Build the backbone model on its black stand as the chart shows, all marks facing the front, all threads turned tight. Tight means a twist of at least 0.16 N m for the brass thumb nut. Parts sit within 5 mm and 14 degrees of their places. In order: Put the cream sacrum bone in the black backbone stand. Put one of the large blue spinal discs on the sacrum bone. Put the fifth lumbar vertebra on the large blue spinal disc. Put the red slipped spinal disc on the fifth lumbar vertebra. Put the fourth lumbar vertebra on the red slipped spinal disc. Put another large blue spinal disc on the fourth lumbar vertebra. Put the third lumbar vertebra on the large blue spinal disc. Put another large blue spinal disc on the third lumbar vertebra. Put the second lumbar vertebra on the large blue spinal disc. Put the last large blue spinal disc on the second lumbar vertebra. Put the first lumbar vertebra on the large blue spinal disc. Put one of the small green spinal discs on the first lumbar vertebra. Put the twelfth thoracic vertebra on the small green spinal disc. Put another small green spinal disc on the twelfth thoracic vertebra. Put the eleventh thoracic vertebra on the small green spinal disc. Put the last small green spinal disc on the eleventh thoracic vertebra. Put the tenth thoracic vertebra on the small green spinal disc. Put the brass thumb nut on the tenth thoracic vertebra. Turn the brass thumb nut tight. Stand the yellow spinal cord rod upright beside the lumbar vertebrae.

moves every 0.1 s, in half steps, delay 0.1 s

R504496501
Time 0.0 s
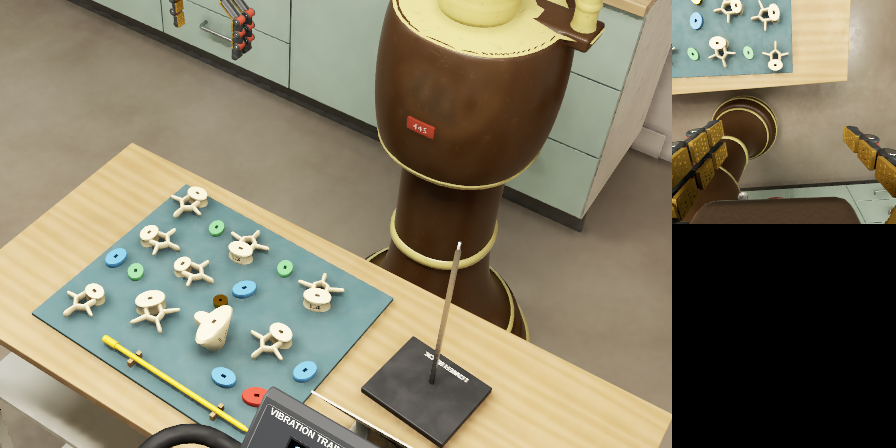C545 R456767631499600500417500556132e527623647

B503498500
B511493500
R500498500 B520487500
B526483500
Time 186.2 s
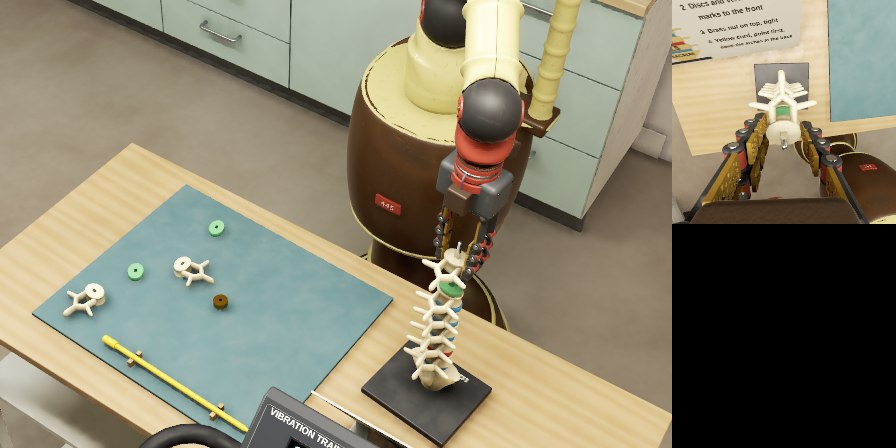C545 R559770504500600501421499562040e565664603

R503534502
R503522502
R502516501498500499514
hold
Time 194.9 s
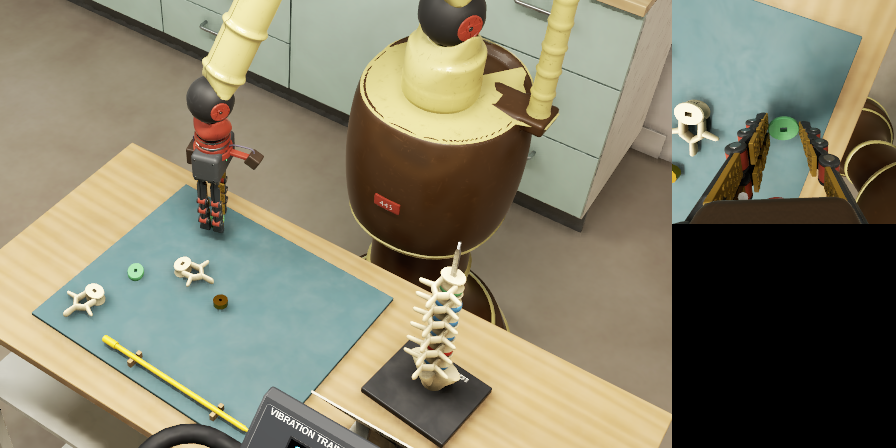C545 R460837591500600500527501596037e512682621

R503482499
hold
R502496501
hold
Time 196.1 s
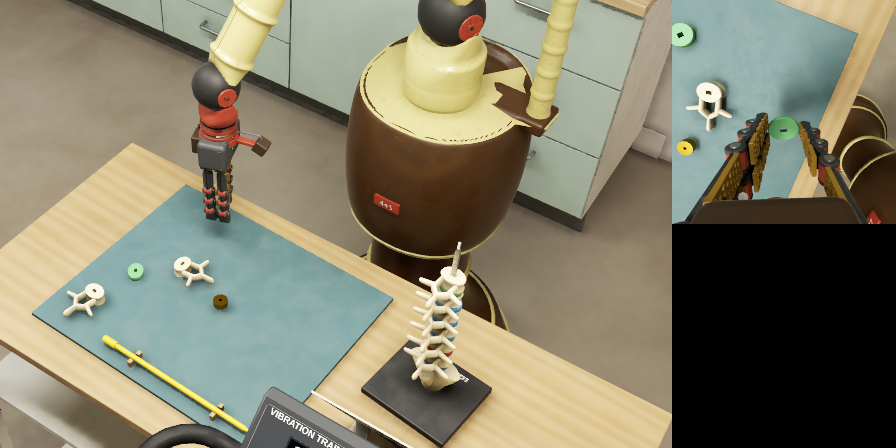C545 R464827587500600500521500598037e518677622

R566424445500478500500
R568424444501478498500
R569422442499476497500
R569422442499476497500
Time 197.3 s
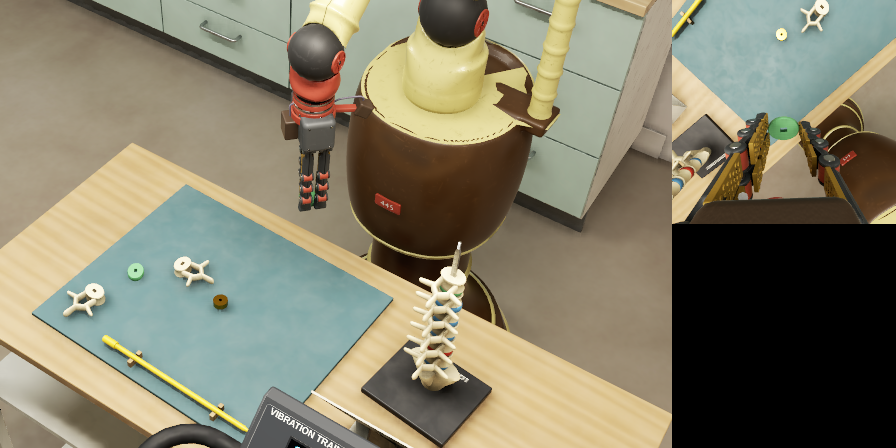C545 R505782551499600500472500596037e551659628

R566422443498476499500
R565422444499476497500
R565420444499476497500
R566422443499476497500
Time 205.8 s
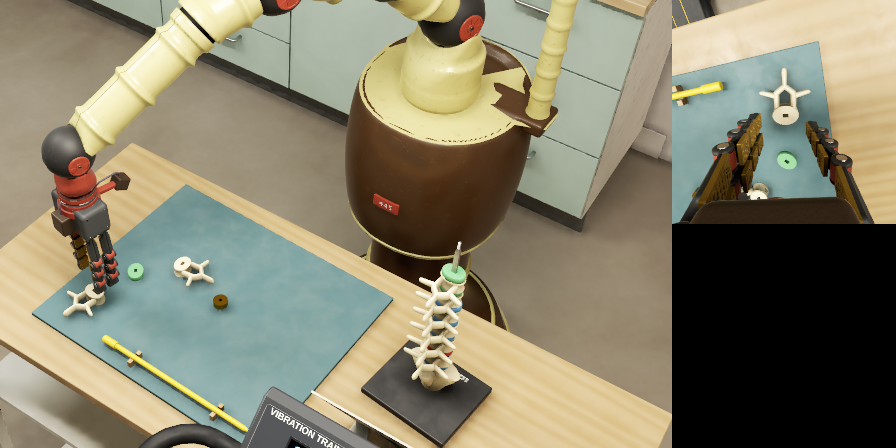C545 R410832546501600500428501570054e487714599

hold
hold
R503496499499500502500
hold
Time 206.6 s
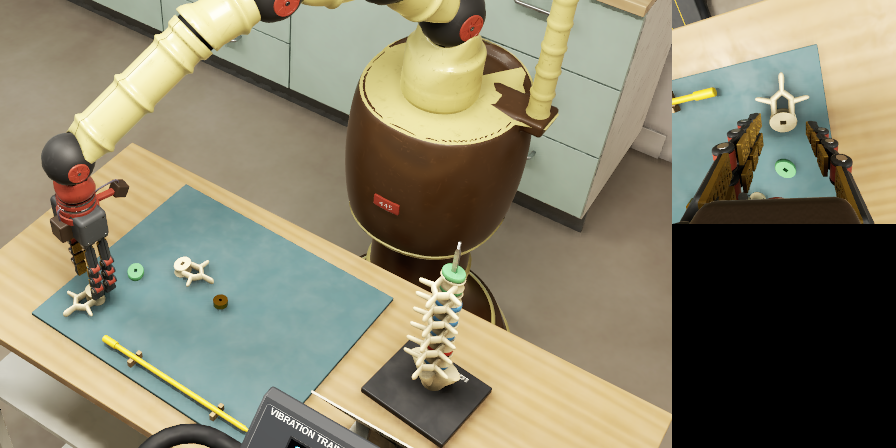C545 R409835545500600500429500570054e486716598

R502536501
R503532502
R502520501
hold
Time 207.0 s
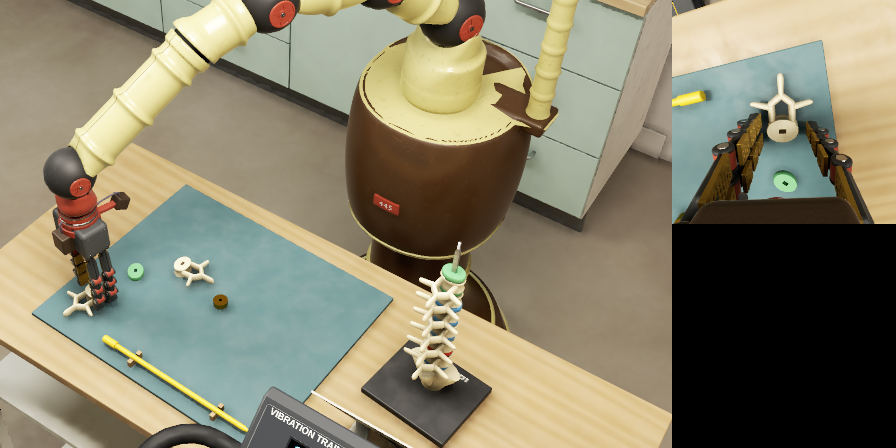C545 R409842545500600500429500570054e485721597

hold
hold
R504496501500498500480
hold
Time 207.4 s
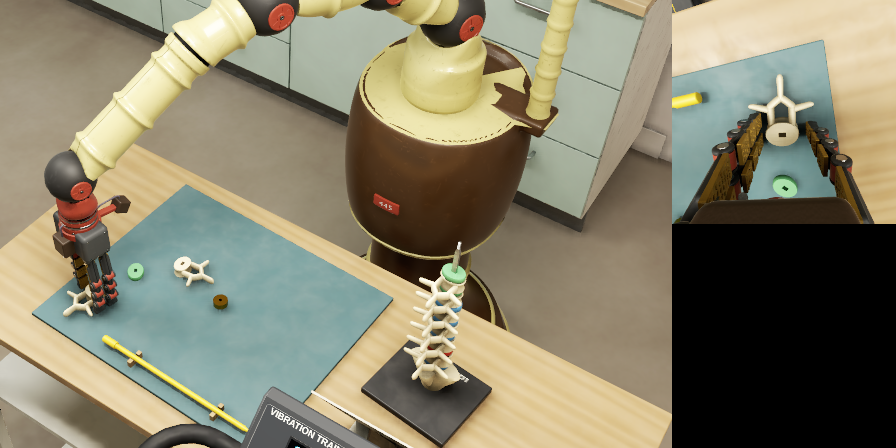C545 R409844545500600500429500570054e484721597

hold
hold
hold
hold
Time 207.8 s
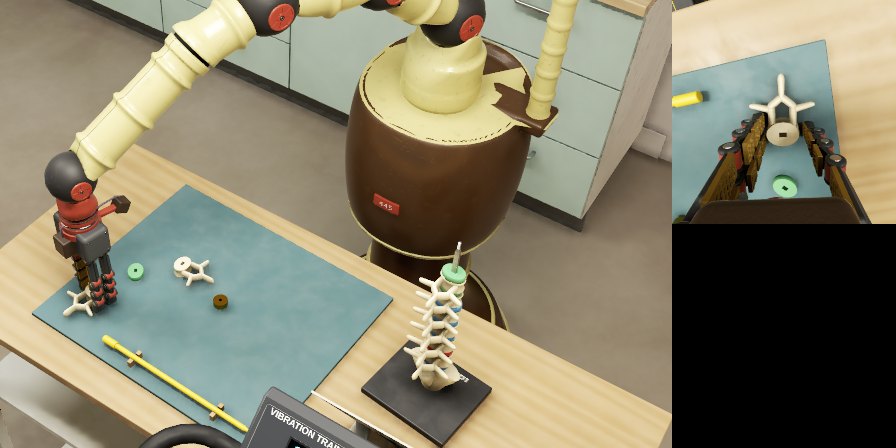C545 R409844545500600500428500570042e484722597

hold
hold
R502490501500500500495
R502480501
R502464501
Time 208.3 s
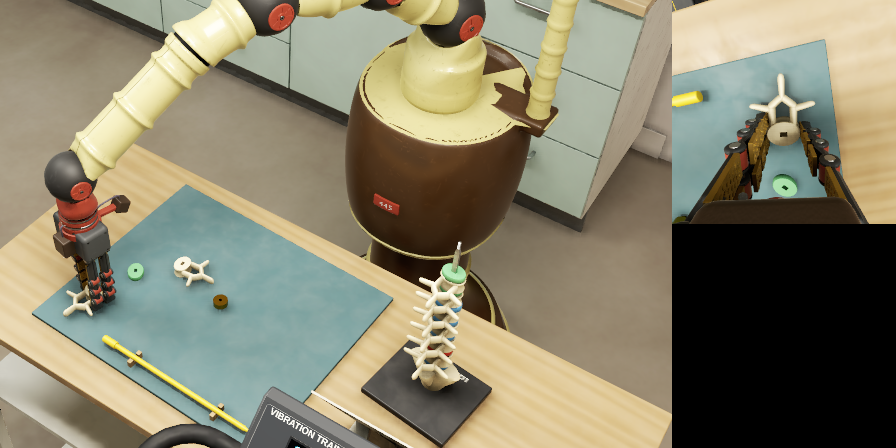C545 R409843545500600500428500570038e484721597

R504446501
R503440499
R503450499
R503472502
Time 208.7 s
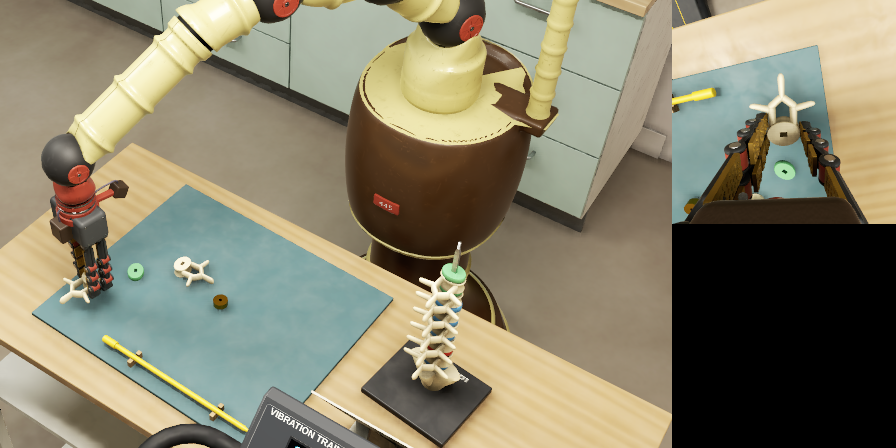C545 R409833545500600500428500570037e486716598

hold
hold
hold
hold
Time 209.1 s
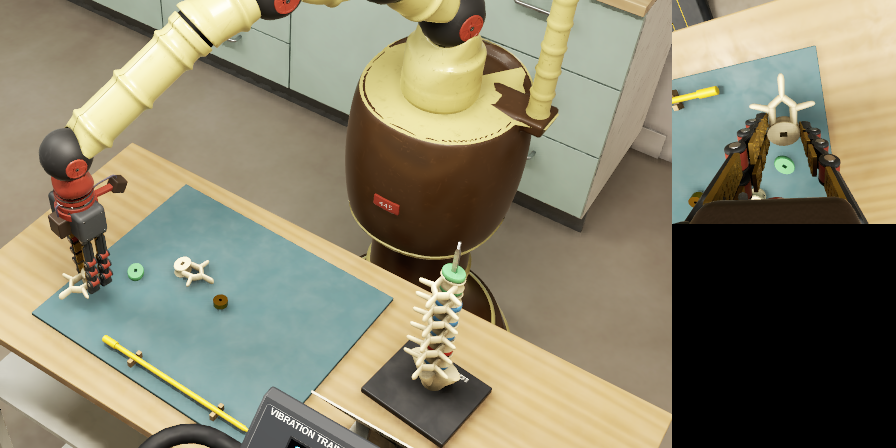C545 R409832545500600500428500570037e486715598

hold
hold
R504496501
R506496499
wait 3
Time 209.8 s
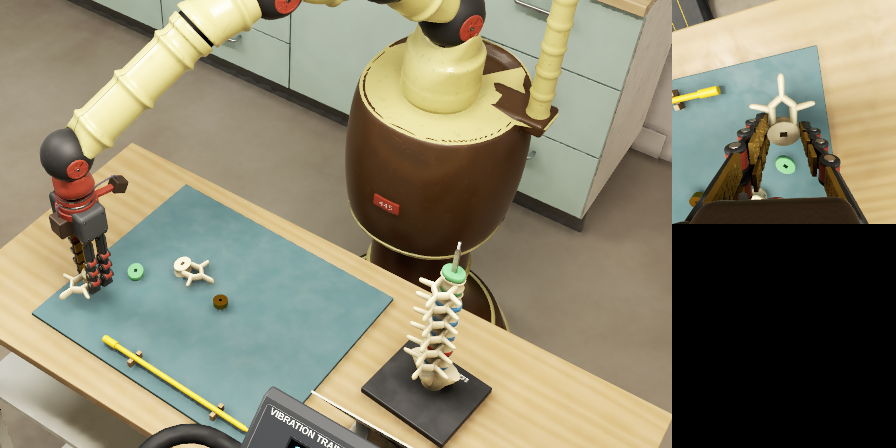C545 R409832545500600500428500570037e487714598

R516488498
R530476494
R554456487
R572442480
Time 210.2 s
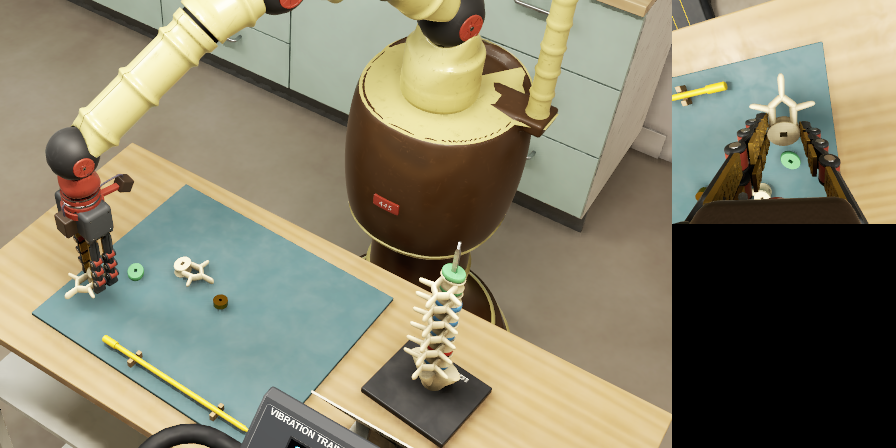C545 R413829544500600500428500570037e488712598

R589432477500498500500
R597430475
R597426475
R596428474501498498500
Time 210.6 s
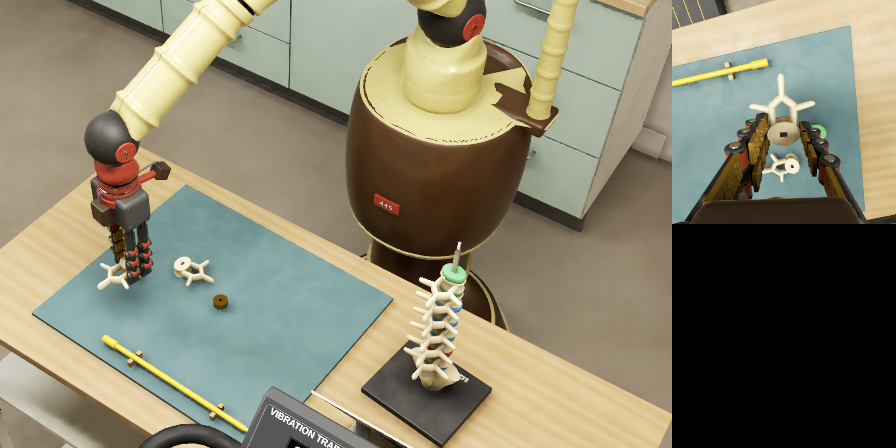C545 R431817539499600500428499569037e500698599

R596428474
R596428474
R597426475499498497500
R597426475
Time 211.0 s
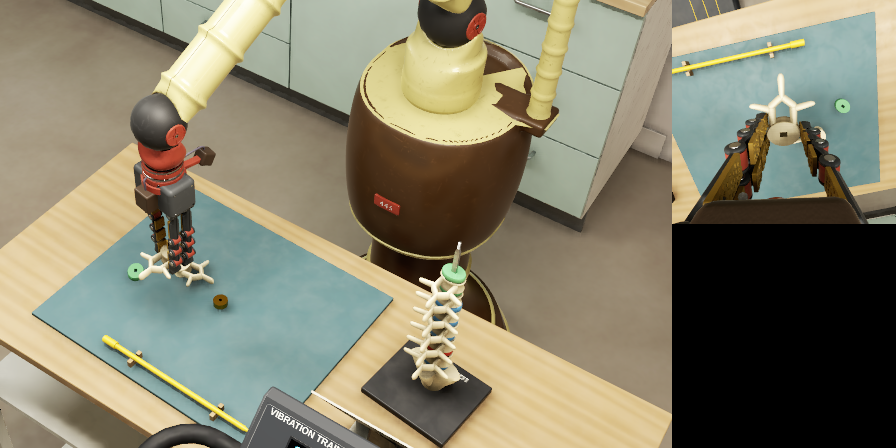C545 R452801533499600500427500568037e517682601

R597428475501498498500
R596428474
R596428474501498498500
R595428476
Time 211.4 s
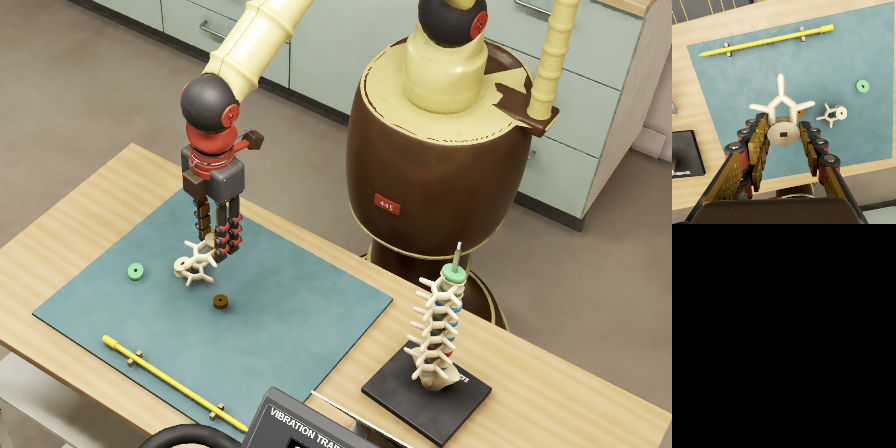C545 R469789529499600500426499568037e527675603

R596428477
R595428476499498497500
R596426474
R595428476501498498500
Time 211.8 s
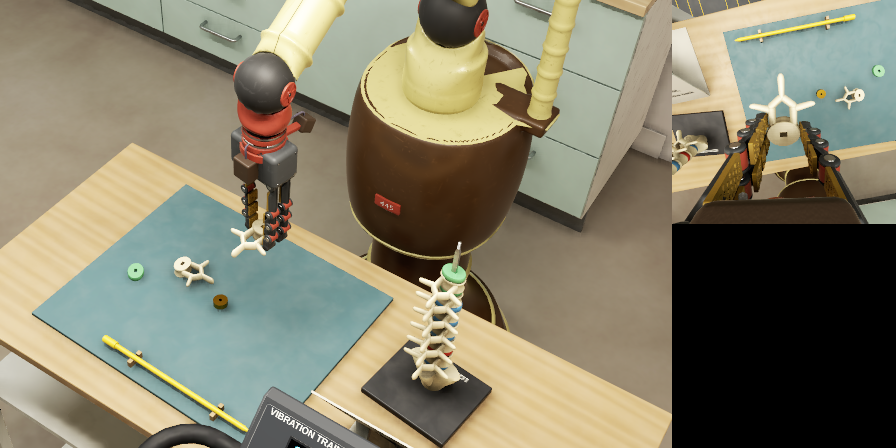C545 R489775524499600500425500567037e539668607

R595428476500498500500
R595426476
R595426476499498497500
R595428476
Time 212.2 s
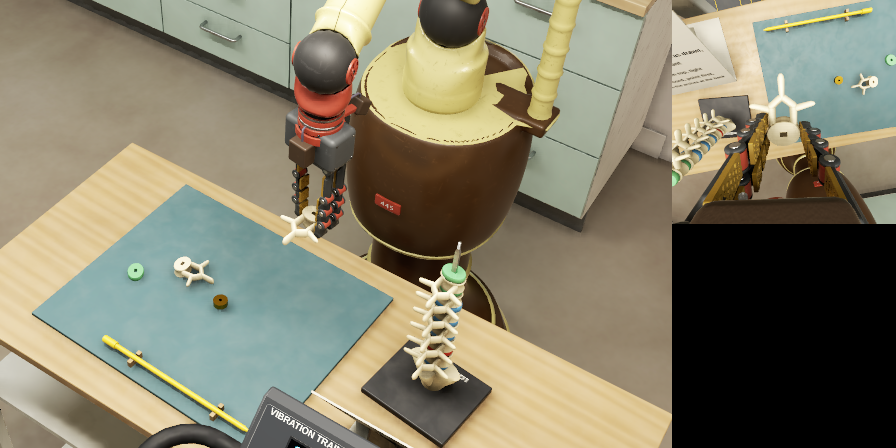C545 R508761518499600500425499566037e548663611

R596434474501498498500
R601442473
R607452472501498498500
R610462471498498499500
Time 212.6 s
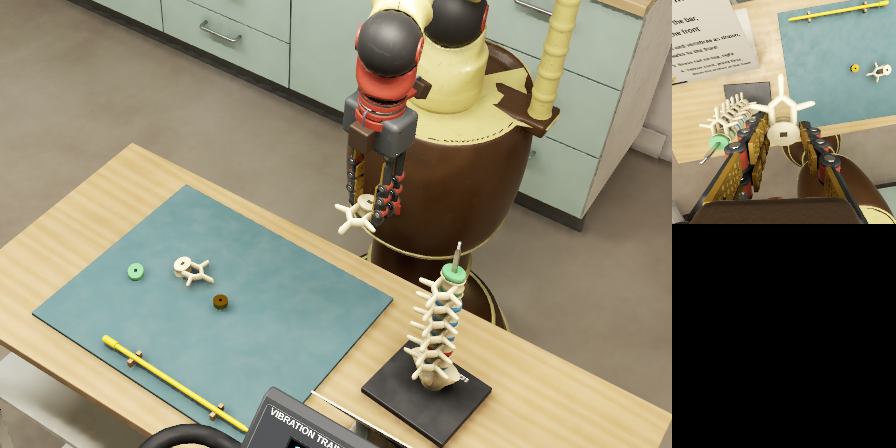C545 R528749513499600500424499565037e556661612

R611478472498498499500
R610492474499498497500
R596504477499498497500
R575512480
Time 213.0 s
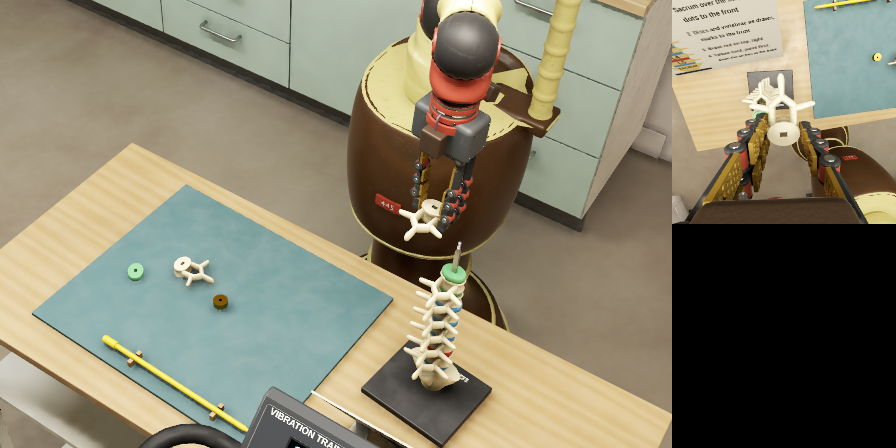C545 R551746507499600500423499564037e562660610

R545520489
R520526499
R505530503
R499526504
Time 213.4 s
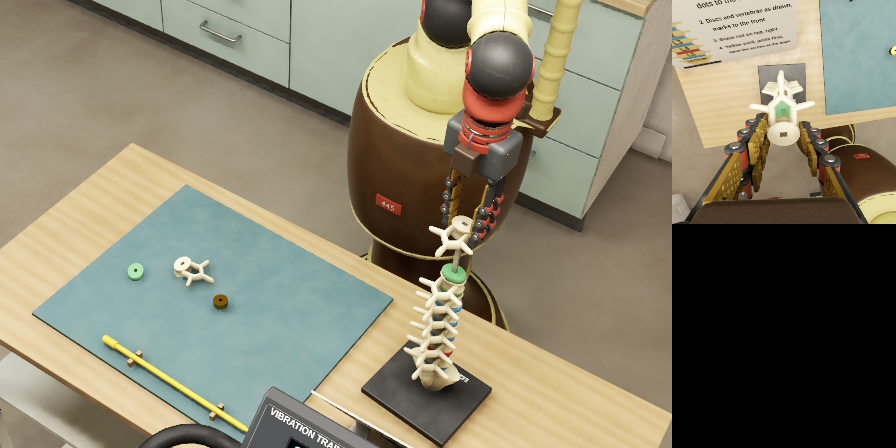C545 R560751504500600500423500564037e565662607

R501520503
R501516503
hold
R499502504
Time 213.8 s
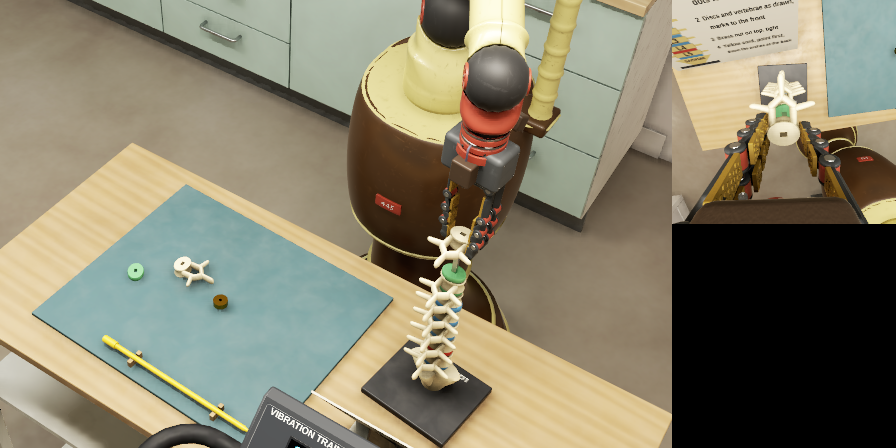C545 R560756504500600500423500564037e565663607

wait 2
R499506504
R499520504
R501540503
R502552504
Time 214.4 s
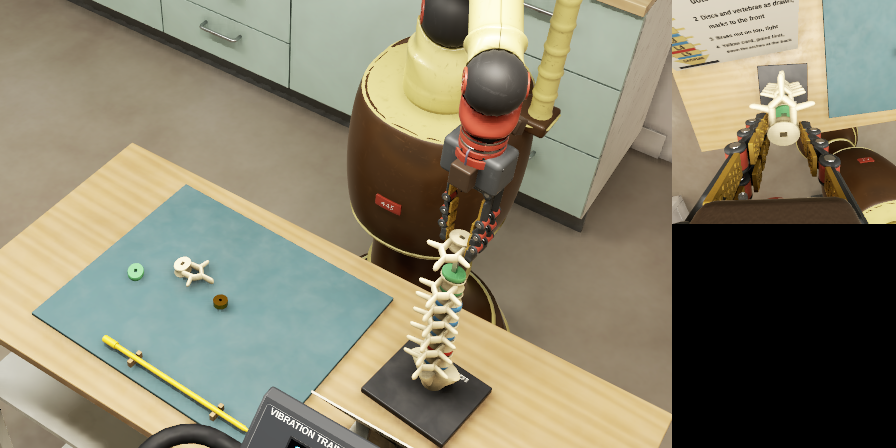C545 R559759504500600500423500564037e565663606

R503550502
R503536502
R503526502
R503518502500500500514
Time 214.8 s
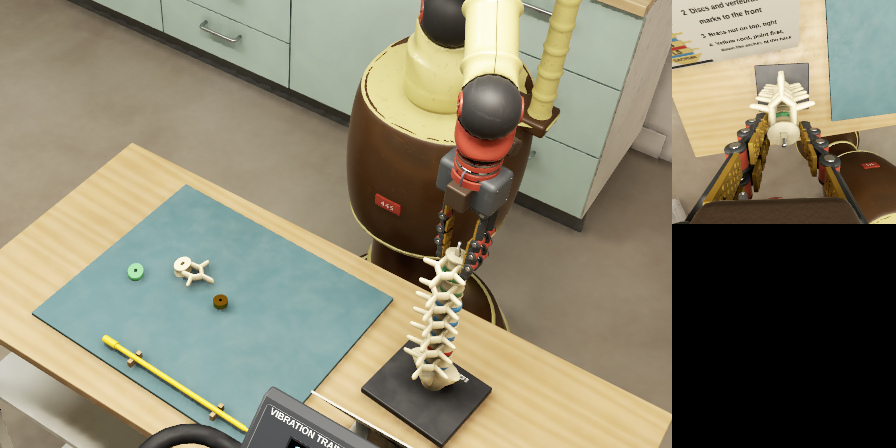C545 R559767504500600500423500564037e565665604

R503510502
hold
hold
hold
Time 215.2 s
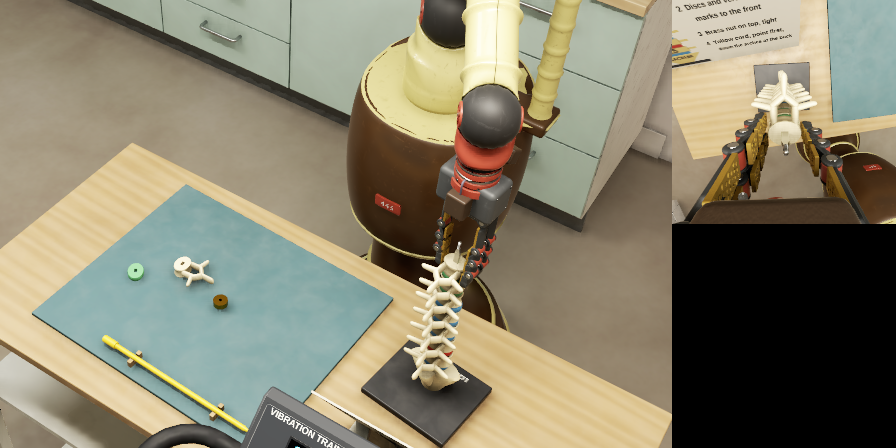C545 R560770504499600500423499564043e565665603

hold
hold
hold
hold
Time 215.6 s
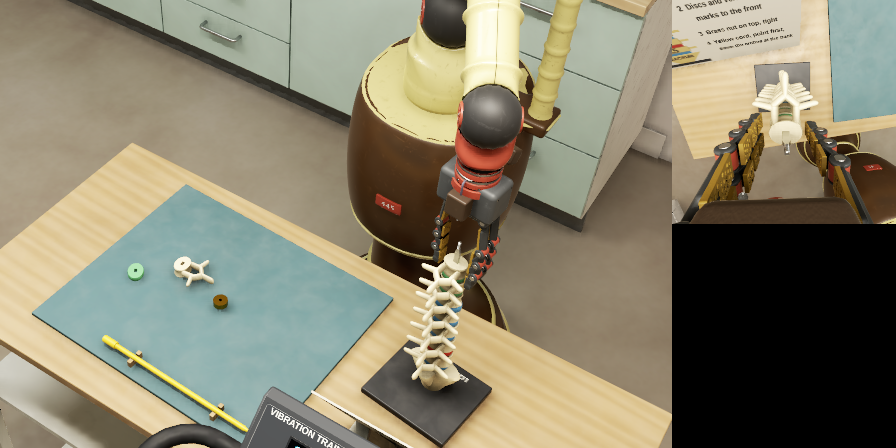C545 R560770504500600500423500564052e565665603

hold
hold
R498496503
R497496505
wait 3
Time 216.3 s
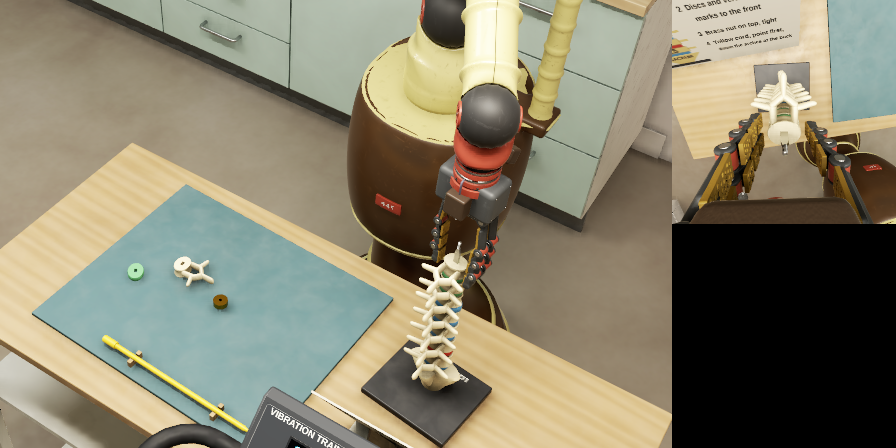C545 R559770504500600500423500564052e565665603

R506492513
R517486525
R533474548
R541468565
R526476577
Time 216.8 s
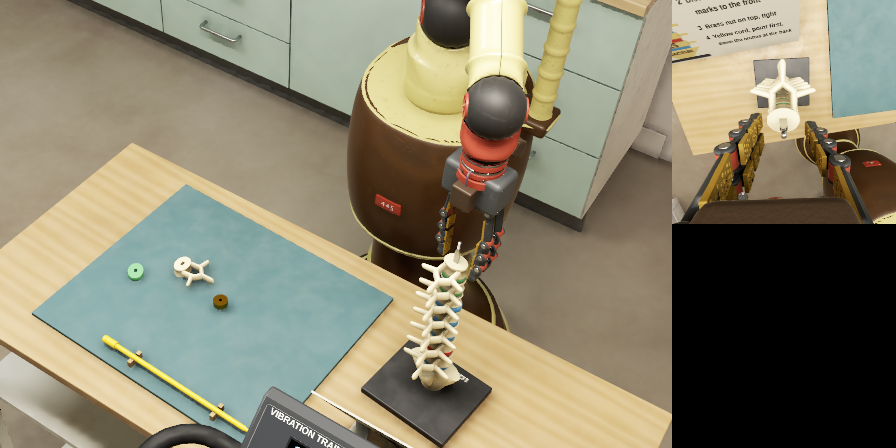C545 R563768508500600500423500564052e567663608

R499494578
R462518578
R435532575
R420542572501502498500
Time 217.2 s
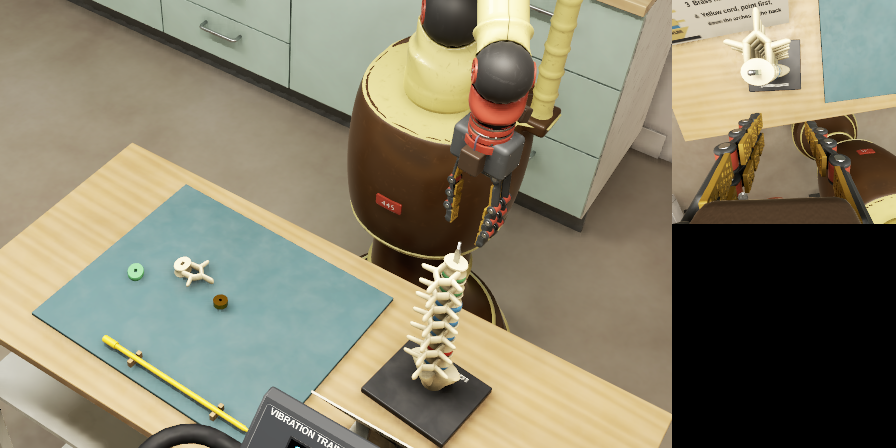C545 R562768525500600499423500564052e566658623

R415542564501504498500
R411540557502508501500
R406540546502510501500
R401540536501514503500
